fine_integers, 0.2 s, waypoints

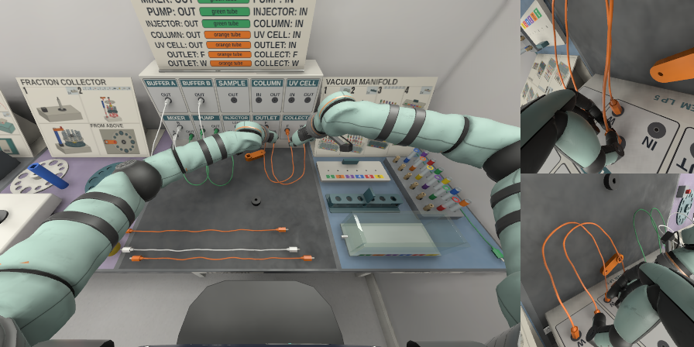R 567 -145 1016, 71 -33 -62, -1 88 -47, 14, tips 14 21 91, 14 58 92, 6 37 62. L 674 -23 964, 94 15 -31, -1 91 42, 0, tips 16 -30 90, 15 -49 91, 5 -36 62. Base. Head 0 46. Camera 122 0 1392, 62 0 -78, 0 -100 0
56693,-14466,101589,-2456,22952,-5726,1418,1449,2060,9093,1411,5789,9159,551,3686,6219,67365,-2250,96448,2871,18834,4209,0,1588,-3015,8976,1543,-4907,9117,541,-3641,6210,0,0,0,11,8016

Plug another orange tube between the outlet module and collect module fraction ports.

56777,-14500,101517,-2459,22962,-5719,1409,1491,2030,9081,1418,5725,9158,552,3676,6158,67770,-2207,96388,2869,18851,4216,62,1386,-2989,9078,1543,-4907,9217,539,-3642,6221,2,6,1,13,8016
